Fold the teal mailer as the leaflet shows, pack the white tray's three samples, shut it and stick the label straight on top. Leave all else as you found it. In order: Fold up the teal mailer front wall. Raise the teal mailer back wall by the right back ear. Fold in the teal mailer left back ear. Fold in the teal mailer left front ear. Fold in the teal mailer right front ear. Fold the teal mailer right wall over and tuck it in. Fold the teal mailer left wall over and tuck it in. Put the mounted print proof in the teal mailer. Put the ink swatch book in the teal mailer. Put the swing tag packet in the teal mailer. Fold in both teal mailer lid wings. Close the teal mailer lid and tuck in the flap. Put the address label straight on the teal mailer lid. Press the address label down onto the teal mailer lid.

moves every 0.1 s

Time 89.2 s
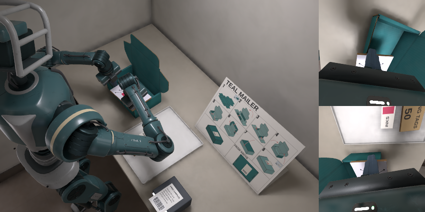C554 R470779454517598513428521434000e493741380 L437779491513598514572481567000e360744501

R493499542501506501500 L509499543499507499500
R494501541501505501500 L509501541499507499500
R494510535500504503500 L508511533498506500500
R495521525499503505500 L506522521496505502500
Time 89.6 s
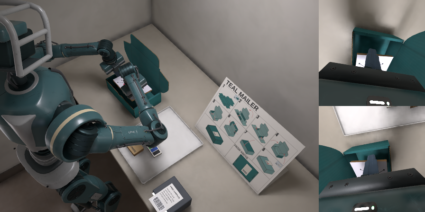C554 R469782468516598509422518440000e488741394 L439783507512599512577483561000e358739505

R496529514498501506500 L505530509495503504500
R497532507498500506500 L504533500495501505500
R497533504497500507500 L503534496495501505500
R497531504497500507500 L503531496495501504500
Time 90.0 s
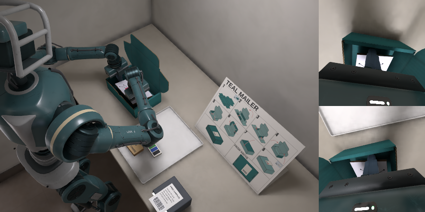C554 R469796470508600503421508440000e484743396 L440796510504600505579493561000e362741502

R497524504 L503525496496501502500
R497517503 L503518495
R496512503 L503513495
R496510503 L503511495
